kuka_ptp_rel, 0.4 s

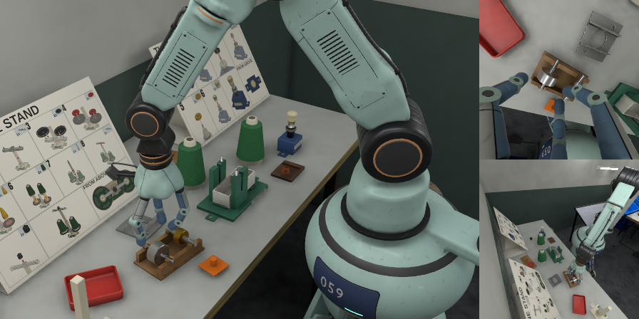R joints 50 25 120 5 32 120, 230 -325 93, -7 0 -100, -99 -10 7, 45, tips 0 -62 146, 13 8 147, -13 8 147. Torso joints 277. Base. Camera 806 410 808, -63 -58 -52, -69 72 3

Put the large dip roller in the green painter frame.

PTP_REL {A1 -0.07, A2 0.96, A3 0.37, A4 0.15, A5 -1.30, A6 -0.11}
GRIP(45.6)
